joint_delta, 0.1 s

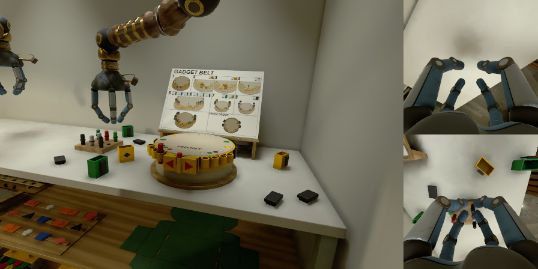R joints 35 61 -106 100 58 -82 -56, 583 -62 143, -1 -2 -100, -60 80 0, 25, tips 0 -22 179, 22 0 179, 0 22 179, -22 0 179. L joints 12 27 20 91 -10 -116 56, 640 519 216, 0 0 -100, 0 -100 0, 50, tips 0 35 179, 34 0 178, 0 -35 179, -35 0 179. Torso joints 612. Base. Camera -138 -578 303, 95 21 -25, 23 -97 4

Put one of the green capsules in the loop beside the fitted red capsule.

R429504528433516518478501t500500500i499500500m500501500r500500500 L500501500500500499500501t500500500i500500500m500500500r500500500 B500500500
